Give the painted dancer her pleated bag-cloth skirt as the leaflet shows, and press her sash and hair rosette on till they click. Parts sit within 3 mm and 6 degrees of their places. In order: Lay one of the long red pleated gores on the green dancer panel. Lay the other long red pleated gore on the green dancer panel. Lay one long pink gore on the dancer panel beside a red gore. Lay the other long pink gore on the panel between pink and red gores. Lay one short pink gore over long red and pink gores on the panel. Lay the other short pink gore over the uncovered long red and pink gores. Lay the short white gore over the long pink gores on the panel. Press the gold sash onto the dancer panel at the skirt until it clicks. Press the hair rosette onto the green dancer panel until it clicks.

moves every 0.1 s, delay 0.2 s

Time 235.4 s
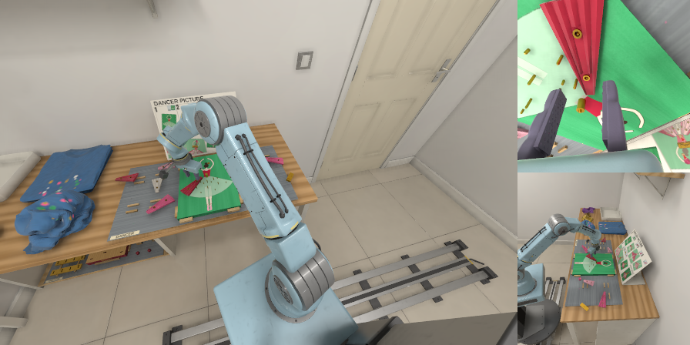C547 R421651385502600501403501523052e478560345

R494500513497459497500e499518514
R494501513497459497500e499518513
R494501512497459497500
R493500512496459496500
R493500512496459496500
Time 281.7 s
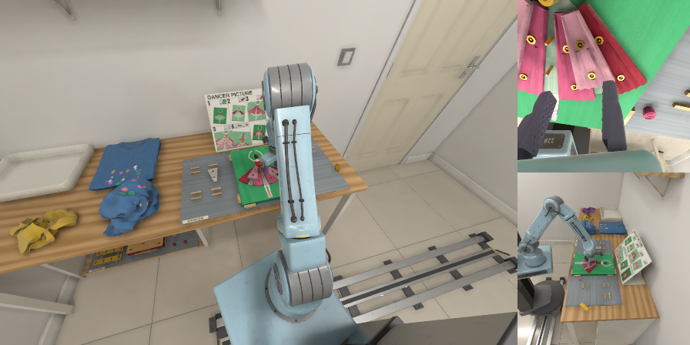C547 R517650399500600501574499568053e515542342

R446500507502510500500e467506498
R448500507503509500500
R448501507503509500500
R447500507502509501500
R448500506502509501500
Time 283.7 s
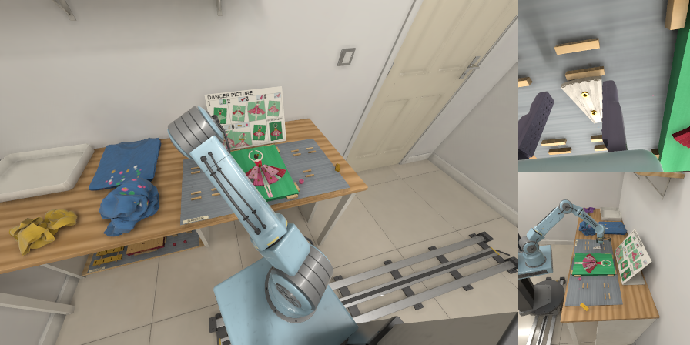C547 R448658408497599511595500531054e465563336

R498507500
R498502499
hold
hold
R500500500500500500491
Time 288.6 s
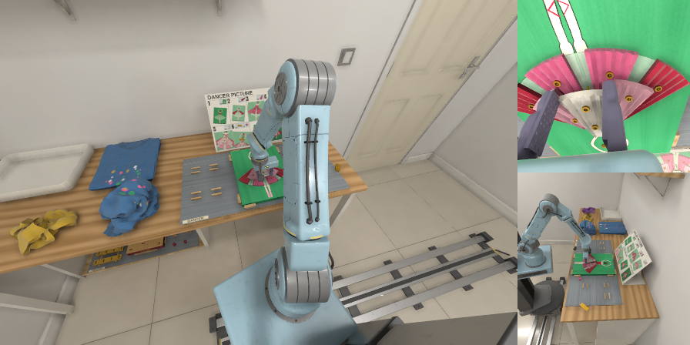C547 R501654384501600500404501472047e522539339

R500500500500500500500
hold
R500501500500501499500
R500504501500503498500
R499507501500503498500
R499508500
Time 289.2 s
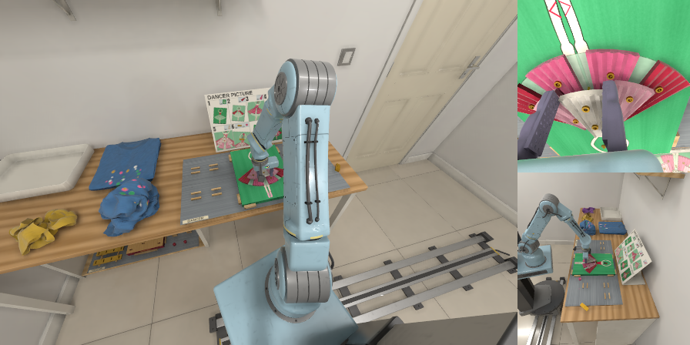C547 R501654384501600500404501473047e521539339

R500507500
R501507500
R501509500
hold
hold
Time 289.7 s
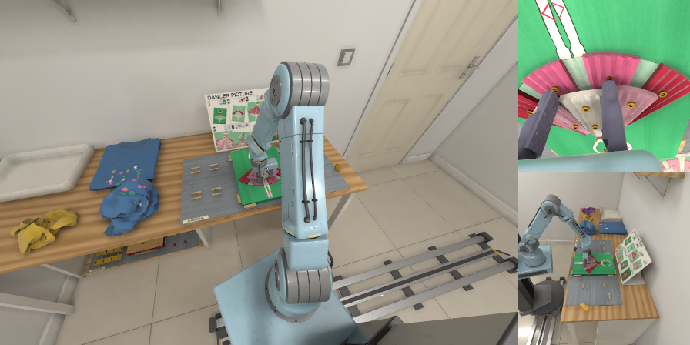C547 R501657385503600500403503475047e519541341

R500501500
R500495500500500500500
R500493500
hold
hold
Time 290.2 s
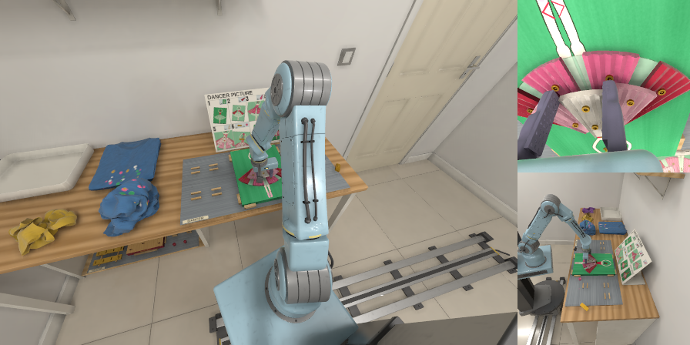C547 R501655385502600501403502475047e520540340

hold
hold
hold
R500505500
R500509500500500499500
R500510500
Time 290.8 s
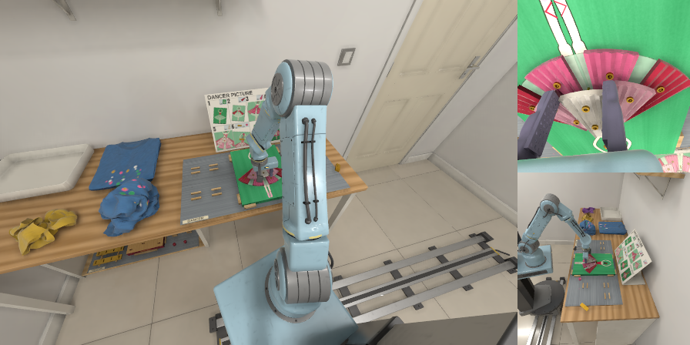C547 R501655385502600501403502475047e520539339

R500508500
R500509500499500500500
hold
hold
R500501500
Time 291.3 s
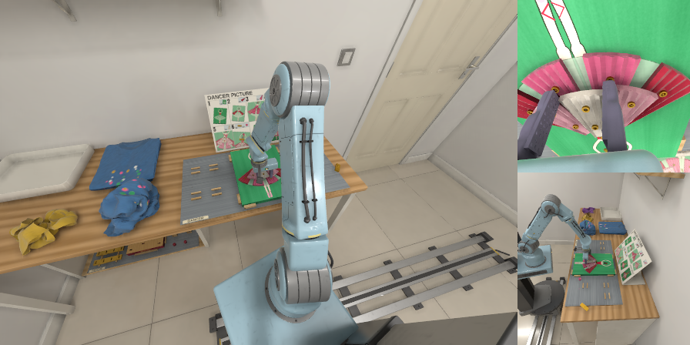C547 R501657385502600501403502475047e519541341

R500495500500500500500
R500493500
hold
hold
hold
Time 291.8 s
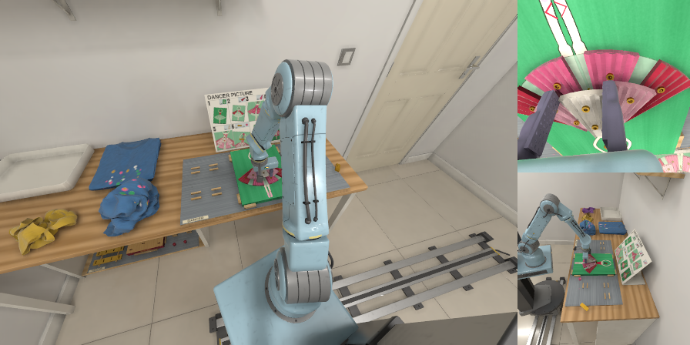C547 R501655385502600501403502475047e520539339

hold
hold
R500505500500500499500
R500509500
R499510500
R500508500
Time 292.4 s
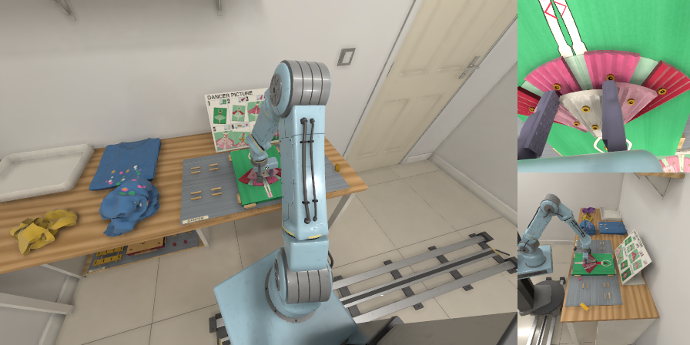C547 R501656385503600501403503476047e520540340

R500509500
hold
hold
R500501500
R500494500500500500500
R500493500e505497496
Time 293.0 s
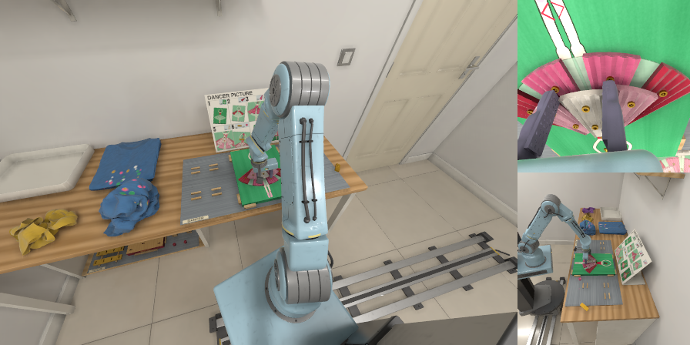C547 R501656385502600501403502476047e519540341

hold
hold
hold
hold
hold
R501501499500500496500
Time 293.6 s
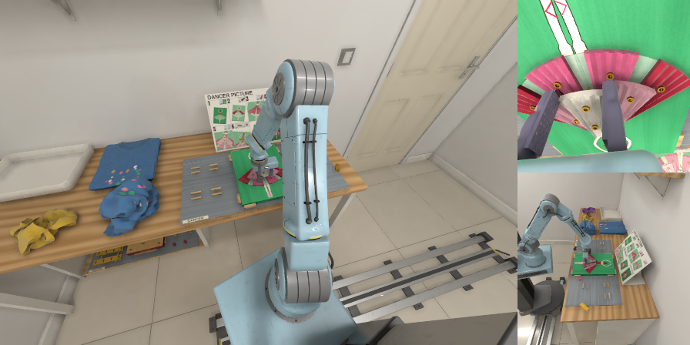C547 R501654385502600501403503476047e521539339

R502503498501500492500
R501504499501500492500
R501504500501500495500
R501504500
R500503500
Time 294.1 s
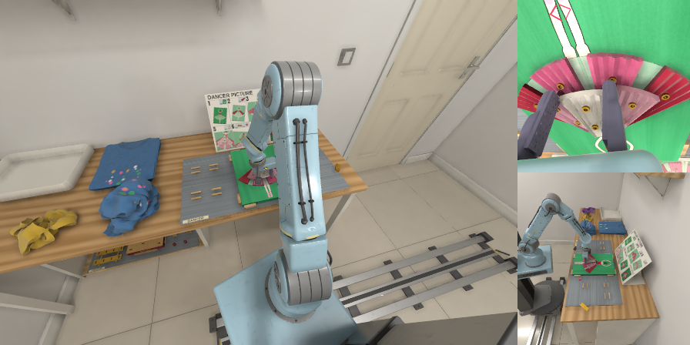C547 R502656384511599502404512476047e515540339

R499501501
R498500501
hold
hold
hold
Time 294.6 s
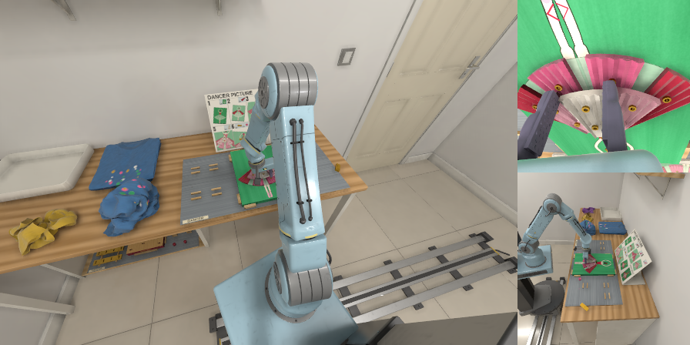C547 R501657384512599503404513476047e514540340

R500502501500500501500
R500503501499500503500
R500503501499500504500
R500503500499500504500
R500503500499500504500
R500502500499500504500
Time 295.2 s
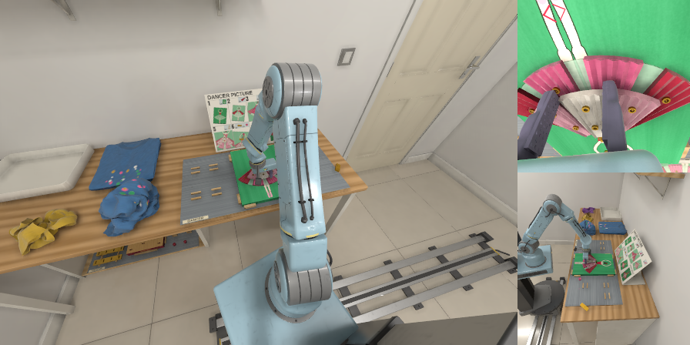C547 R501658384508600502403508476047e516541341

R500501500500500503500
hold
hold
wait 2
R500500499499500500504
hold
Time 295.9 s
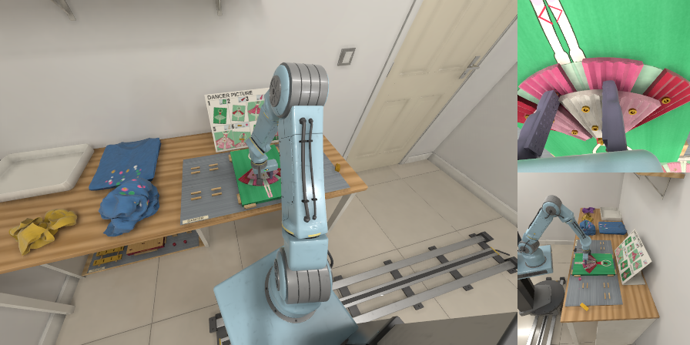C547 R501658384503600501403503475047e519541342

R500499500
R499490500
R500481500
R509480502500502501500
R520486506500504502477
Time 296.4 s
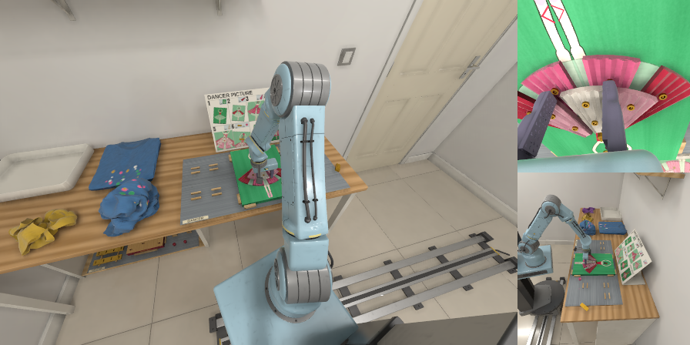C547 R501655384503600500403503475051e520541341

R534493511500507503500
R545498514499509503500
R551501515499510504500
R552501515499510504500
R552500515499511504500
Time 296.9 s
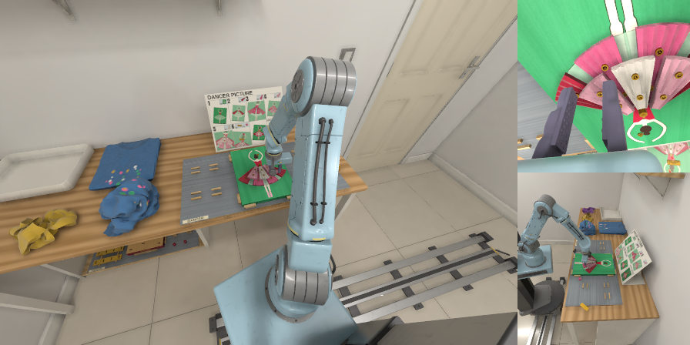C547 R520650390498600499401498489028e533539338

R551500516498511504500
R551500515498510503500
R552501515498510503500
R551501516499510504500e533515505
R552501516498511504500e534517505
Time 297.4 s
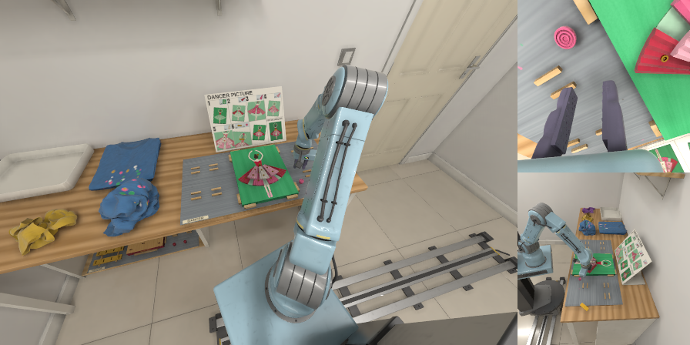C547 R546650397491600497401491507028e547543340

R551500515498511503500
R551500515498510503500
R551500515498510504500
R551501516497510504500
R547501514497509503500
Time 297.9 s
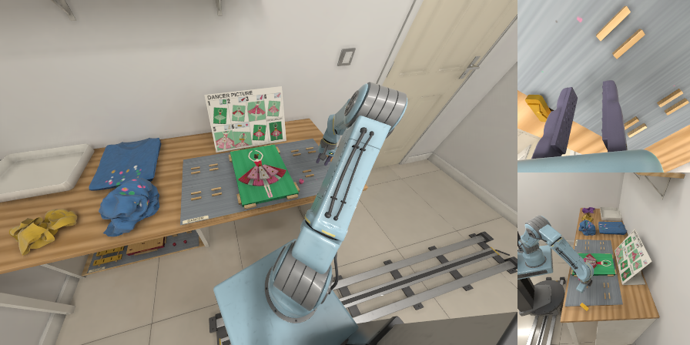C547 R577650407482598496405484528028e567555345

R542502512498508502500
R534507510498507502500
R526514508498506502500
R515517505
R505515501
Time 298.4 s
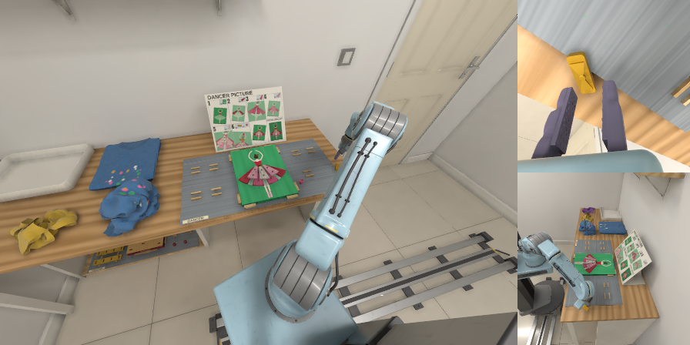C547 R597652413477597494411482542028e576567349

R499509500
hold
hold
hold
hold
R499508499
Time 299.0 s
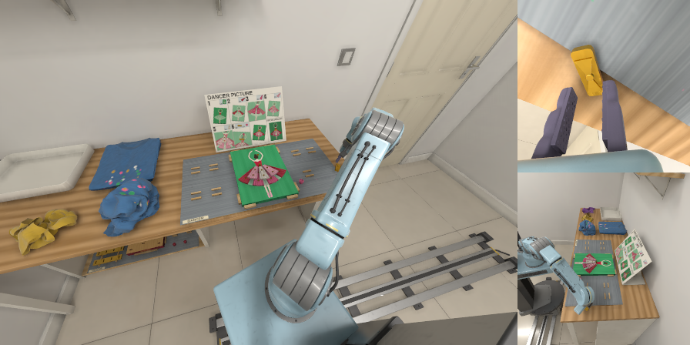C547 R599658413477597494412481543028e578573351

R497516498501500500500
R496517498
R497512498
R499507499
R501503499
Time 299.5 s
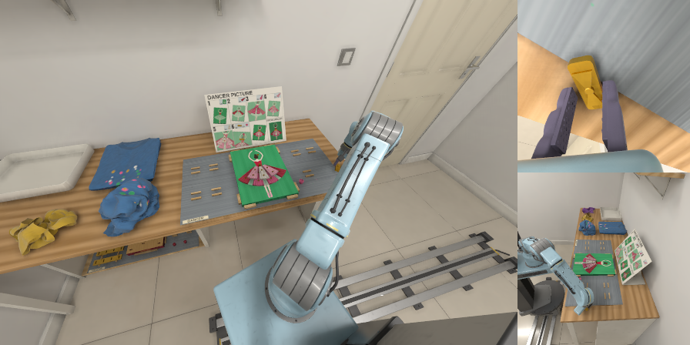C547 R598663413477597495412481543028e579574352

hold
R501500500500500500486
hold
hold
hold
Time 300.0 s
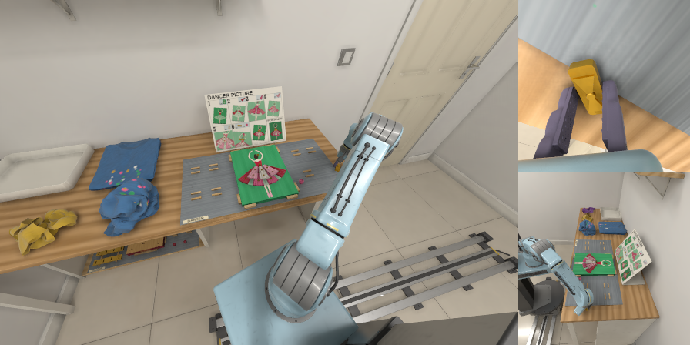C547 R598665413477597495412481543023e579575352

hold
hold
R500498500500500500490
R500490500500500498500
R500480500501500495500
R500476500502500489500
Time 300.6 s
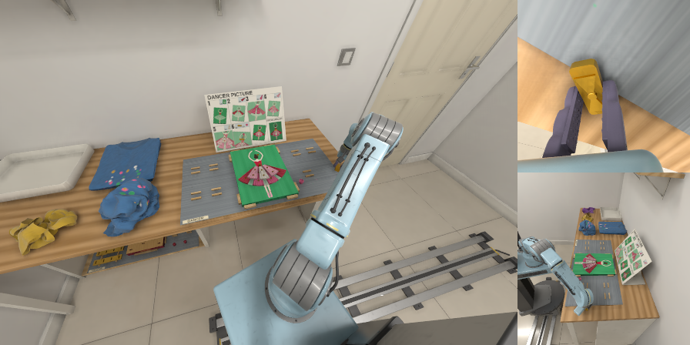C547 R598664412477597495412481543021e579575352

R501477500503500486500
R500481501503499487500
R501486500502500490500
R500493500501500495500
R500498500
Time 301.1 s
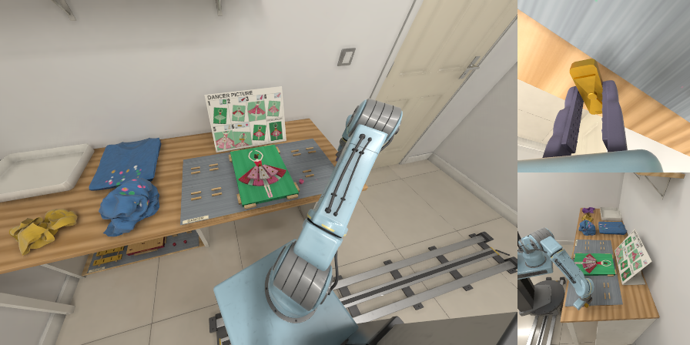C547 R599653413495600499409496542021e570563350

hold
hold
R486500500500504499500e494495499
R471500500500508499500
R457500499500510499500
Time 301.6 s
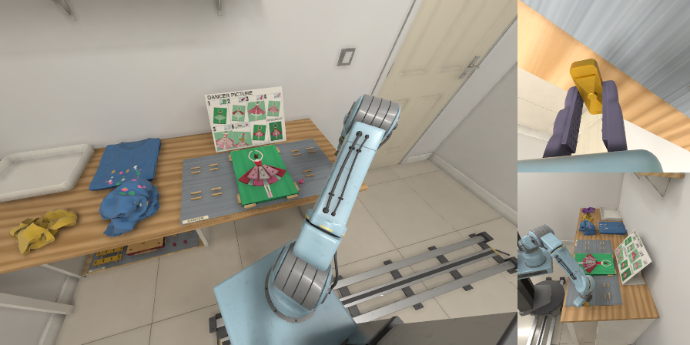C547 R599651412499600500409499542021e568561349

R451500499500512500500
R446500499500514500500
R447500499499514500500
R446500499499514500500
R446500499500514500500
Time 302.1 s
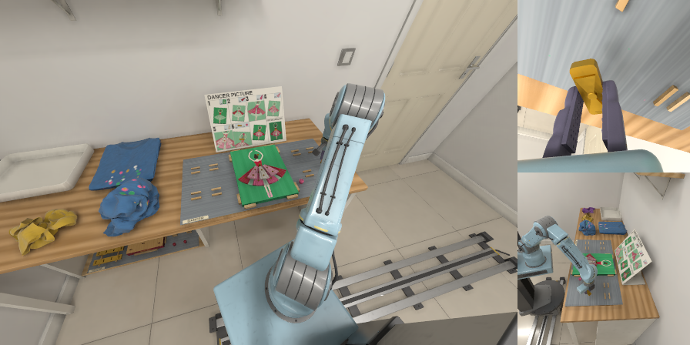C547 R576651412500600501420500560021e555554349

R445499499500514500500
R446499499500513500500
R444500499500514500500
R445500499500514499500
R445500500500514499500
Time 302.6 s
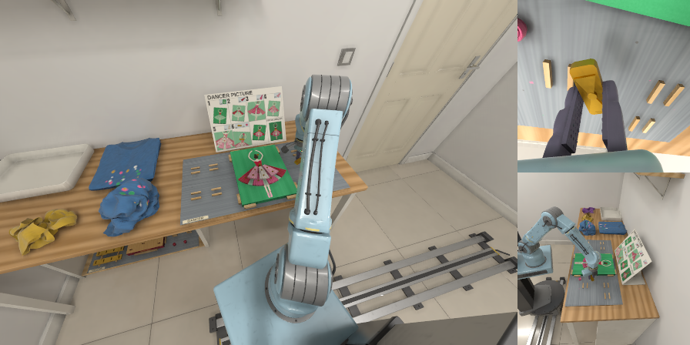C547 R543651412500600500441500580021e532548350

R447500500500514500500e470500499
R447501499500514500500
R449501499500513500500
R457500499500511500500
R468500500500508500500
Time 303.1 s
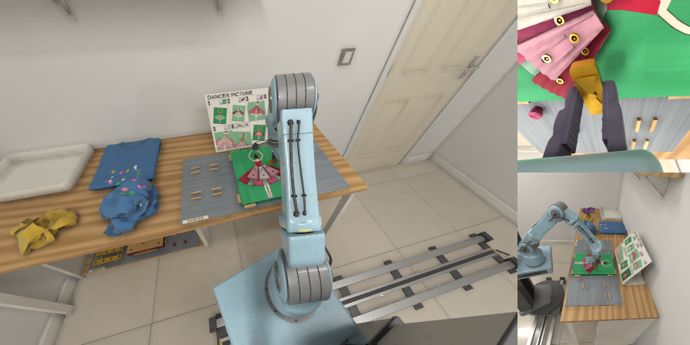C547 R513652411501600500464500593021e513549349

R482504500500504500500
R492507500500502500500
R497505500
hold
hold
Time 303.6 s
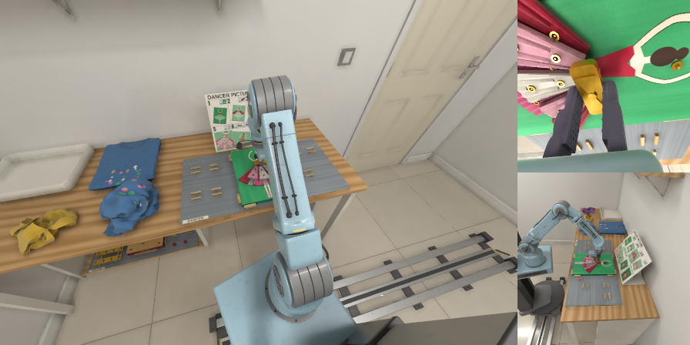C547 R500653411501600500475500597021e506550350

hold
hold
hold
R501499500
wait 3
R500504500
R500507500501500500500
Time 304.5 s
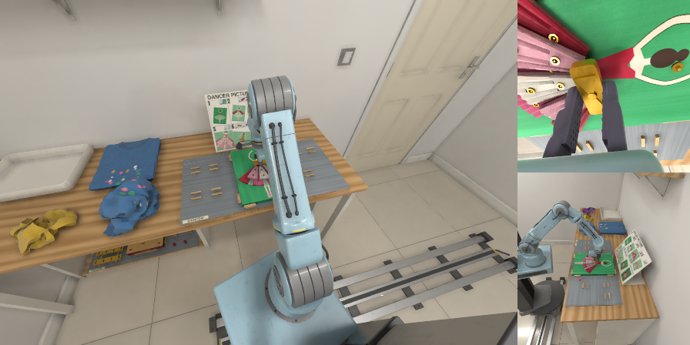C547 R500653411501600500474500597021e507550350

R500508500
R500508500
R500510500
R500514500
hold
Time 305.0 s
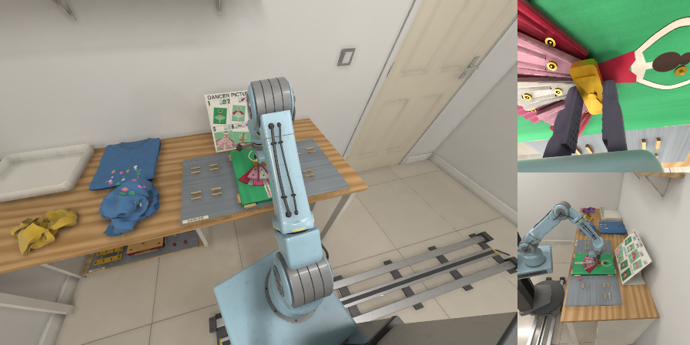C547 R500655411501600501475500597021e506551351

R500512500
R500506500
R500500500
R500499500
hold
